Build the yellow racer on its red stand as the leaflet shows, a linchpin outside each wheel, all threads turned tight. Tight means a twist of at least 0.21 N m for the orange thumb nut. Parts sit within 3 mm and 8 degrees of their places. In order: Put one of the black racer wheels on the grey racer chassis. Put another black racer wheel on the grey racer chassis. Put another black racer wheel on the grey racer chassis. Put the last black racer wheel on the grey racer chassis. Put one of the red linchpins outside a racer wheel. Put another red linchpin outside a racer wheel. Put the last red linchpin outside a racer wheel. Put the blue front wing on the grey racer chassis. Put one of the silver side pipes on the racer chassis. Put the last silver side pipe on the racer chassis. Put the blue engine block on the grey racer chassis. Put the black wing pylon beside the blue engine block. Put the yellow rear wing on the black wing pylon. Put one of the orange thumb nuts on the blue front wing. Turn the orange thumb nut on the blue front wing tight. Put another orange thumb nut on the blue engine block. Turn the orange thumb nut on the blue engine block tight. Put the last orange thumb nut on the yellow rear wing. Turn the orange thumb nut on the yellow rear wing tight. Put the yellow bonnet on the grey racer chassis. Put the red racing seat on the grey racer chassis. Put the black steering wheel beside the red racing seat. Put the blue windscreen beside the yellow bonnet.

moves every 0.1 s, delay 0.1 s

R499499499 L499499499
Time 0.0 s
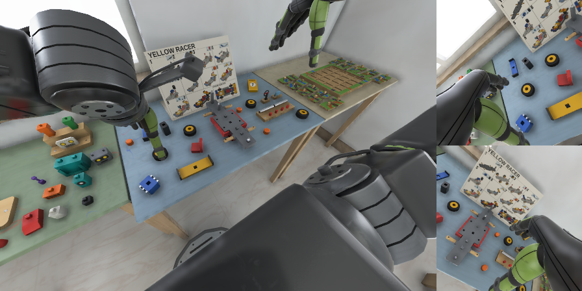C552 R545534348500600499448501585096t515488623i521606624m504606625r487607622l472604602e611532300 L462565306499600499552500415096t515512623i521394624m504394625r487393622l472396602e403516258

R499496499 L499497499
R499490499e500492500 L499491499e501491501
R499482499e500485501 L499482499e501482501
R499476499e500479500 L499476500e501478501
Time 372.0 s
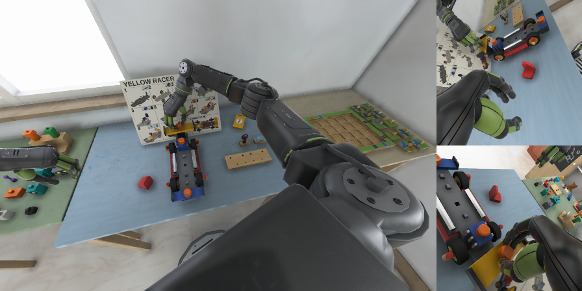C552 R458614369502600499426501433022t515530623i524567625m507567625r490540564l479539557e530564340 L385602300500600500415500447033t516477624i524430626m506429625r490459566l479461559e373556217

R501499500500514500500t500506499m499495499r500500497
R502499500500529500500i499497499r500500497l500500498
R502499500500539501500t501509498i500496499m500494499r500500497l500500498e543502503
R501500500501543501500t501510497i500495499m500494498r500500497l500500498
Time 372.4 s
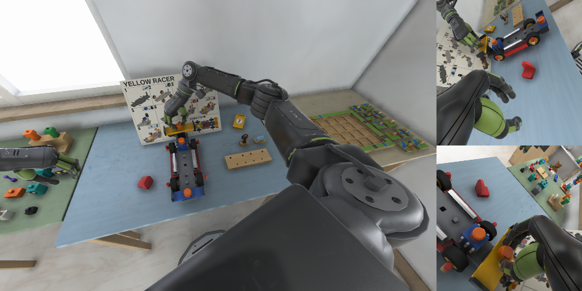C552 R458614369502600499406502466022t515530624i524567625m506567625r490540560l479539555e543565342 L385602300500600500415500447033t516477624i524430626m506429625r490459566l479461559e373556217

R501500499500542500500t501511497i499494499m500493498l500501498
R501500499500539501500t500511497r500501498l500501498
R501500499500537501500r500501498
R501500499500538500500l500501499
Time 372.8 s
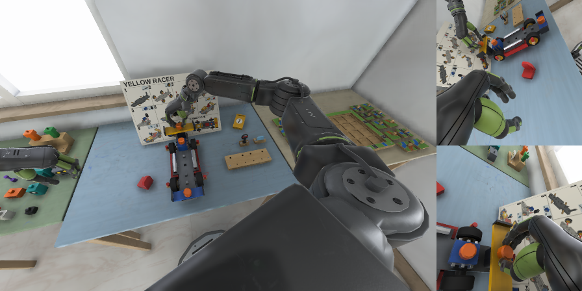C552 R458614369502600500403502526021t515531624i523566625m506567625r490541558l479540552e553562342 L385602300500600500415500447033t516477624i524430626m506429625r490459566l479461559e373556217

R501500499500538500500
R501500499500539500500r499501499l500501499
R500501499500544499500
R500501500500550499500
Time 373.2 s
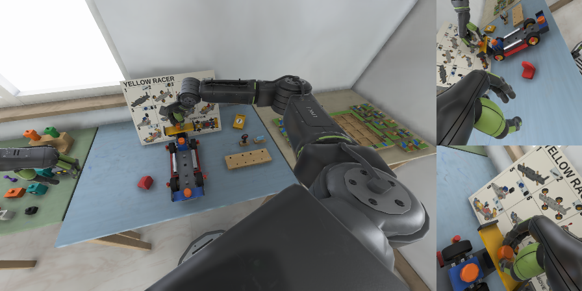C552 R457614369502600499437502577021t515531624i523566625m506567625r490542556l478542551e549561342 L385602300500600500415500447033t516477624i524430626m506429625r490459566l479461559e373556217

R500501500500552500500r500502499
R501500500501552500500e457504497
R501500500501552500500
R501500501500551500500e451503491
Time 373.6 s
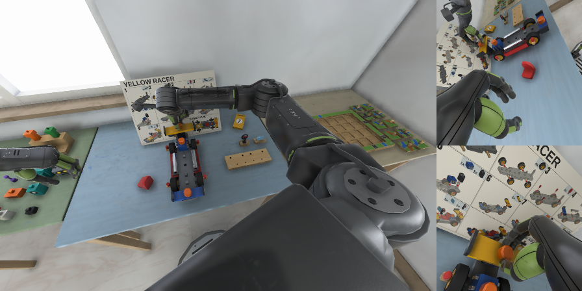C552 R457614369501600500511500599021t515530624i523566625m506566625r490543556l478542551e532564341 L385603300500600500415500447033t516477624i524430626m506429625r490459566l479461559e373556217

R501499501500546500500
R501499500500538500500
R501499500500522500500
hold
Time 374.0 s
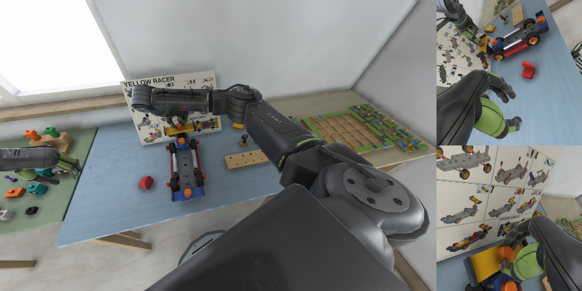C552 R457614368501600500561500579021t514530624i523565625m506566625r490543556l478542551e518565337 L385603300500600499415500447033t516477624i524430626m506429625r490459566l479461559e373557217

R502499499
R502499499500500500500
Rt501510497i500497499m500495498
Rt500503499i500499499m500498499
